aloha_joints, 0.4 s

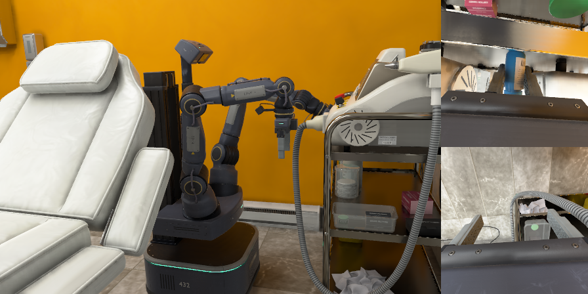R joints -15 11 -1 77 -19 97 12, 424 -235 743, 0 0 -100, 0 100 0, 110. L joints -27 17 -12 88 -56 32 49, 631 186 763, 84 7 -53, -9 100 0, 29. Torso joints 61. Camera 632 -1536 1050, -32 92 -21, 95 31 -5
[-0.473, 0.301, -0.209, 1.537, -0.986, 0.554, 0.857, 0.26, -0.264, 0.184, -0.026, 1.347, -0.338, 1.690, 0.212, 1.00, 0.061]

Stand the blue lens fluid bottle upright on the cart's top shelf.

[-0.473, 0.301, -0.209, 1.537, -0.985, 0.555, 0.856, 0.50, -0.264, 0.184, -0.026, 1.347, -0.338, 1.690, 0.212, 1.00, 0.061]
